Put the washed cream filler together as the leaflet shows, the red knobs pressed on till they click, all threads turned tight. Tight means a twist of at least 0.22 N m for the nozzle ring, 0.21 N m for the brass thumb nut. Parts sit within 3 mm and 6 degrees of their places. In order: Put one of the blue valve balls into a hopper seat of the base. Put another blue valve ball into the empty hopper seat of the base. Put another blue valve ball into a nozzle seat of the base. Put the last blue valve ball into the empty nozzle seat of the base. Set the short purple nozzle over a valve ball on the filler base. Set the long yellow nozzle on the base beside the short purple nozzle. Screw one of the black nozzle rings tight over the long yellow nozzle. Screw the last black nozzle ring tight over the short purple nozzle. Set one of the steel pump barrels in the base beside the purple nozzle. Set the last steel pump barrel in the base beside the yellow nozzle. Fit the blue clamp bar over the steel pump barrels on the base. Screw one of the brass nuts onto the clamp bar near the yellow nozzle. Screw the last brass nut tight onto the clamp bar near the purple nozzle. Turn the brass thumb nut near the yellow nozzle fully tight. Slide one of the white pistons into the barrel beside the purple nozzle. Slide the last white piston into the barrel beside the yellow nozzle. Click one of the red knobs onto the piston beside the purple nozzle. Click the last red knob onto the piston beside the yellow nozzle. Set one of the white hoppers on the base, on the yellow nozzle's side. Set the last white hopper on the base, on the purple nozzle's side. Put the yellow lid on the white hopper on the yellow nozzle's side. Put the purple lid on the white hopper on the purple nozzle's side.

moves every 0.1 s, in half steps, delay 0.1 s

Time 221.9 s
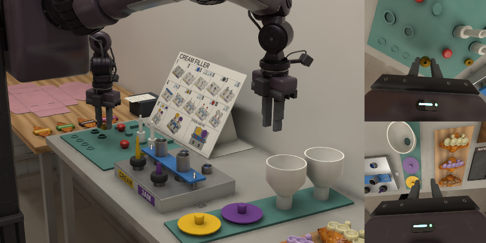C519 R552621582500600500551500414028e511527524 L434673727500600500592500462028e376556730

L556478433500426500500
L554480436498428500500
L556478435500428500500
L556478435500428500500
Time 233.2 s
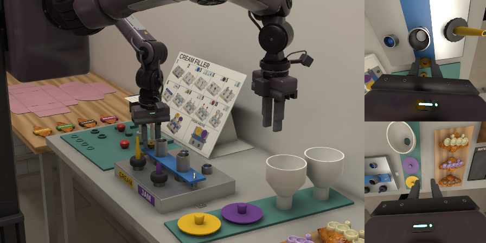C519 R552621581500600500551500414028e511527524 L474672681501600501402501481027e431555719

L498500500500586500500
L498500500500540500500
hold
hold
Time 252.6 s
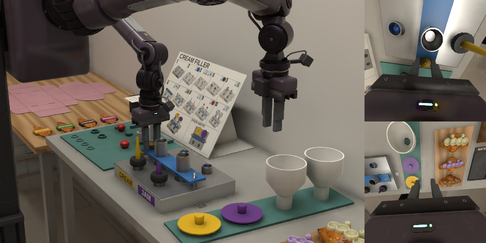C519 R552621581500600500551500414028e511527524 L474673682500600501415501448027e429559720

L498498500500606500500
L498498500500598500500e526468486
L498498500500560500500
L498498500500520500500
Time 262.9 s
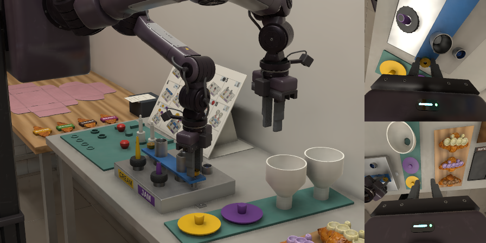C519 R552621581500600500551500414028e511527524 L507672628500600500556500583027e459570675

hold
L496502501500546500500
L496502501500594500500e513472485
L498502500500610500500
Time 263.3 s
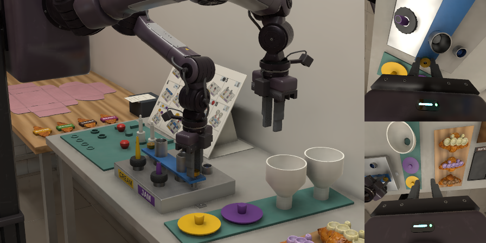C519 R552621581500600500551500414028e511527524 L507672628500600500567500574026e460569675

L498502500500610500500
L498502500498610500500e507482486
L496502501500610500500e504496489
L496502501500610500500e500504492
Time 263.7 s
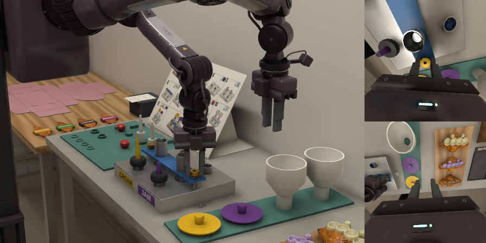C519 R552621581500600500551500414028e511527524 L507672628500600500600500500026e462563672

L496502501500610500500e502506491
L496502501500610500500e502504491
L496502501500610500500e502504491
L496502501500610500500e500504492
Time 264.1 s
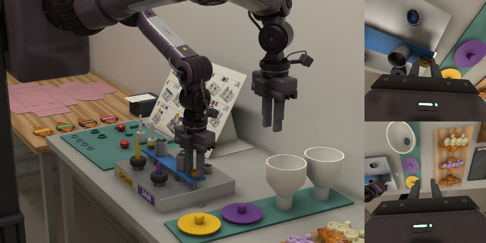C519 R552622581500600500551500414028e511527524 L507672628500600500567500426026e462563672

L496502501500610500500e502504491
L496502501500610500500e501504494
L496502501500610500500e501506494
L496502501500610500500e501506494
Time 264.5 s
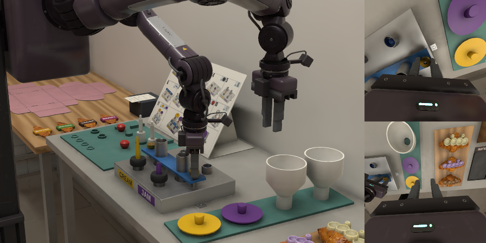C519 R552622581500600500551500414028e511527524 L507672628500600500500500400026e462562672

L496502501500612500500e501506494
L496502501500612500500e501506494
L496502501500610500500e501500494
L496502501500610500500e501500494
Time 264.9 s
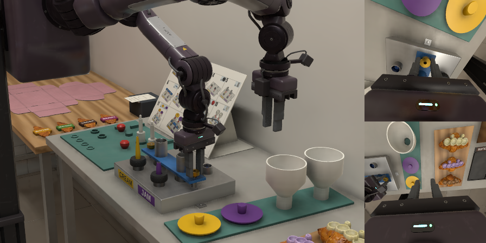C519 R552621581500600500551500414028e511527524 L507672628500600500418500442026e462563672

L496502501500610500500e501504494
L496502501500610500500
L496502501500602500500
L496502501500564500500
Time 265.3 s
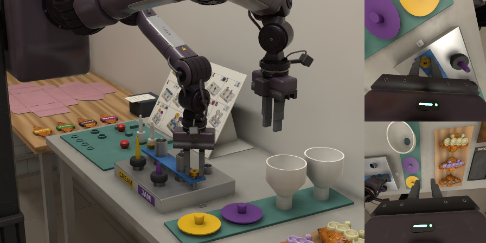C519 R552621581500600500551500414028e511527524 L507672628500600500401500512026e463561671

hold
hold
hold
L496502501500500500511
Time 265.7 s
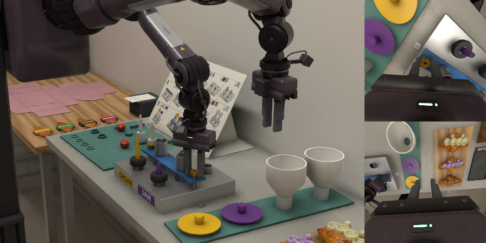C519 R552621581500600500551500414028e511527524 L507672628500600500412500548026e463558670

hold
hold
hold
hold
hold
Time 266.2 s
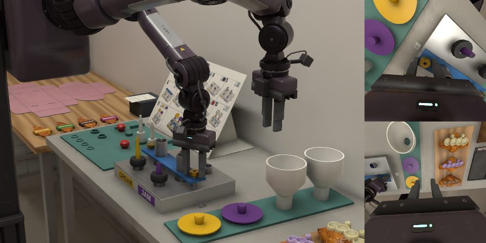C519 R552621581500600500551500414028e511527524 L507672628500600500413500548037e463558670

L498498500500476500500
L496498501500432500500
L496498501500404500500e485548515
L496498501500396498500
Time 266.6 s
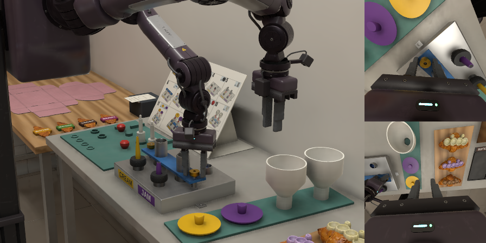C519 R552621581500600500551500414028e511527524 L507672627500600500401500516037e463561671

L495498505500394500500
L496498503500396500500e490536500
L496500499502396500500
L496498499502396500500
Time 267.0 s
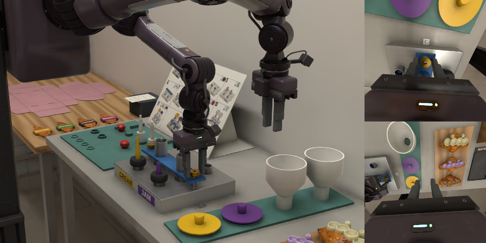C519 R552621581500600500551500414028e511527524 L507672628500600500420500440037e459570675

L498498500500394500500
L496498501500394500500
L496498501500396500500
L496498503500396500500
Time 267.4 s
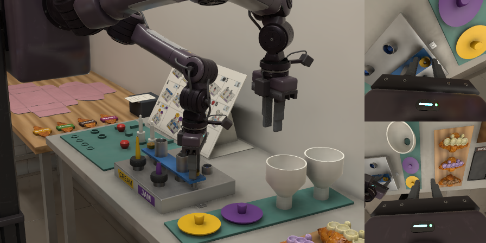C519 R552621581500600500551500414028e511527524 L507672627499600501489501401037e457577675

L496500501500396500500
L496500501502394500500
L496498501502394500500
L496498501500396498500
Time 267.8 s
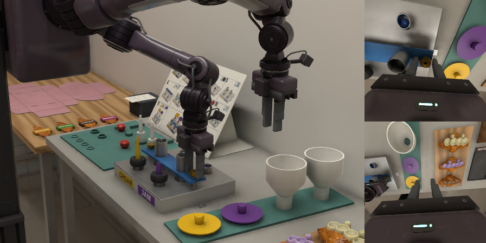C519 R552621581500600500551500414028e511527524 L507672628499600500565501424037e454582674

L498498500500396498500
L496498499500394500500
L496498499500396500500
L498498500500396500500
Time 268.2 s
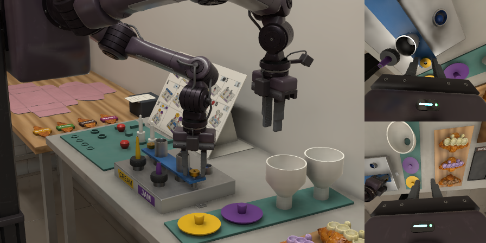C519 R552621581500600500551500414028e511527524 L507672628499600500599500485037e451587674

L496498503500394500500
L496498501500394500500
L496498501500396500500
L496498501500396500500
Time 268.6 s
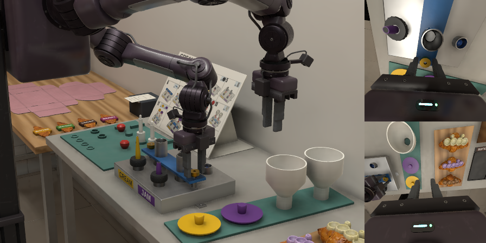C519 R552621581500600500551500414028e511527524 L507672628500600499573501569037e448592672

L496498501500394500500
L498498500500394500500
L498498500500420500463
L496498499500464500500
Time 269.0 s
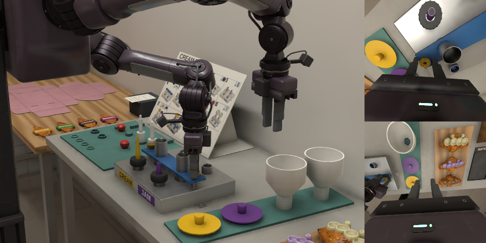C519 R552621581500600500551500414028e511527524 L507672628500600499503501600037e445597669

L496500501500492500500
hold
hold
hold
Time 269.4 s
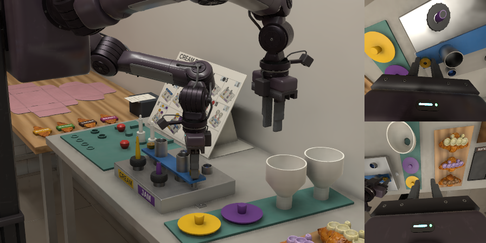C519 R552621581500600500551500414028e511527524 L507672628500600499494501600028e444598669

hold
hold
L496496501500524500500
L496496501500570500500
L496496501500600500500
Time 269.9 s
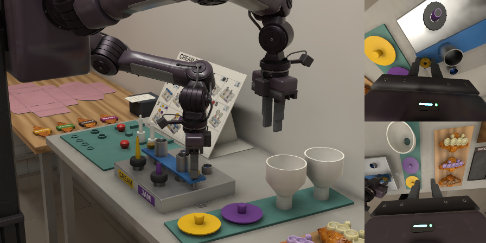C519 R552621581500600500551500414028e511527524 L507672628500600499509501600027e444597669

L496496501500608500500
L496498501500610498500
L496498501500610500500
L496496501500610500500
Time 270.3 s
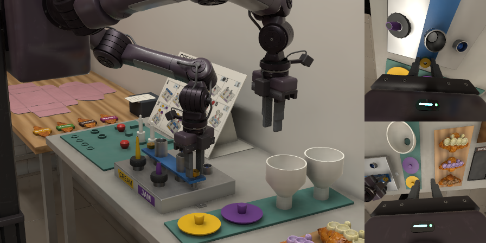C519 R552621581500600500551500414028e511527524 L507672628500600499580501560027e447593672

L496496501500610500500
L496498501500610500500e521468504
L496498501500608500500
L496498501500610500500
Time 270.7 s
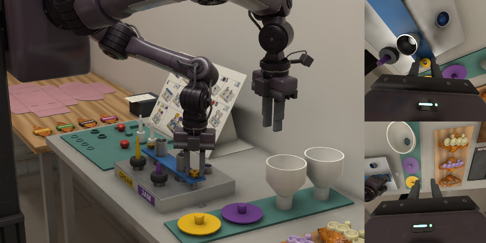C519 R552621581500600500551500414028e511527524 L507672628499600500598501480027e451587674

L496498501500610500500
L496498501500610500500
L496498501500610500500
L496498501500610500500
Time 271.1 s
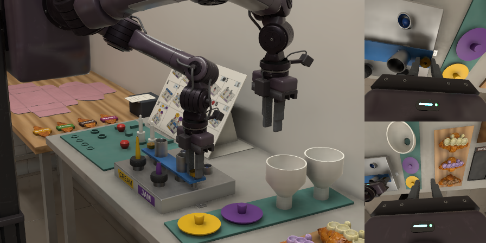C519 R552621581500600500551500414028e511527524 L507672628499600500550501413027e454582674

L496498501500610500500
L496498501500610500500
L496498501500608500500
L496498501500610500500
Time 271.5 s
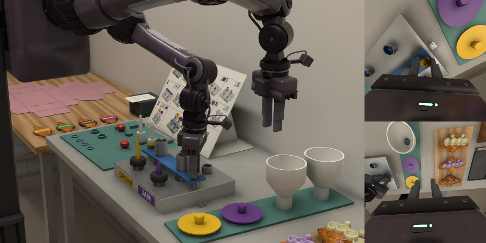C519 R552621581500600500551500414028e511527524 L507672628500600501468501405027e457576675

L496498501500610500500
L496498501500610500500
L496498501500610500500
L496498501500610500500
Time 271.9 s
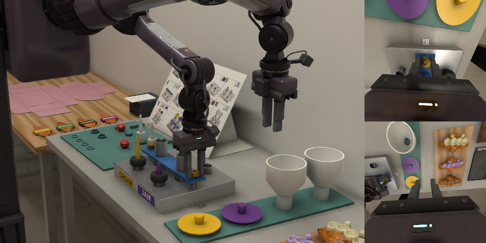C519 R552621581500600500551500414028e511527524 L507672628501600501412501452027e460569674

L496498501500608500500
L496498501500610500500
L496498501500610500500
L496498501500584500500
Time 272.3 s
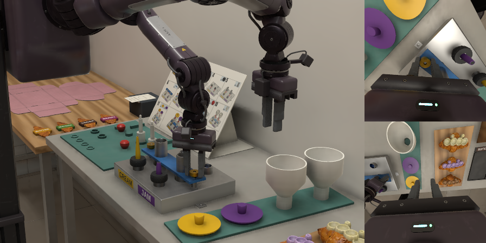C519 R552621581500600500551500414028e511527524 L507672628501600500410501544027e462562672

L496498501500538500500
L496498501500508500500
hold
hold
L496498501500500500510
